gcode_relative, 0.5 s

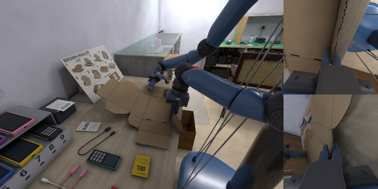R 516 -146 859, 13 90 -41, 67 -39 -63, 13. L 327 42 847, 11 1 -99, -98 -14 -12, 7. Base. Camera 266 567 1266, 34 -79 -51, -93 -37 -3

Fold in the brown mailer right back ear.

T1 G91 G1 X-1.4 Y0.1 Z-1.6 A-0.7 B-1.7 C1.8 S4.0
T2 G91 G1 X0.0 Y0.0 Z0.0 A0.0 B0.0 C0.0 S0.0
